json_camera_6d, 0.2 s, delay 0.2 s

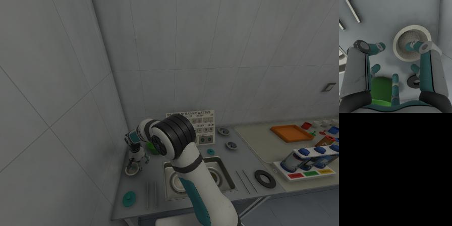R -212 347 787, 0 82 57, -42 -52 74, 84, tips 0 -50 147, 47 -15 147, 29 40 146, -29 40 146, -47 -15 147. Base. Camera 1648, 0 -82 -57
{"arm": {"position": [-0.212, 0.347, 0.787], "rotation": [-0.907, 0.237, -0.348, -0.421, -0.518, 0.745], "gripper": 0.084, "thumb": [0.000, -0.050, 0.147], "index": [0.047, -0.015, 0.147], "middle": [0.029, 0.040, 0.146], "ring": [-0.029, 0.040, 0.146], "little": [-0.047, -0.015, 0.147]}, "base": [0.000, 0.000, 0.000]}

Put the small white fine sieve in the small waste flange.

{"arm": {"position": [-0.254, 0.342, 0.757], "rotation": [-0.907, 0.237, -0.349, -0.422, -0.517, 0.745], "gripper": 0.084, "thumb": [0.000, -0.050, 0.147], "index": [0.047, -0.016, 0.147], "middle": [0.030, 0.041, 0.146], "ring": [-0.030, 0.041, 0.146], "little": [-0.047, -0.015, 0.147]}, "base": [0.000, 0.000, 0.000]}
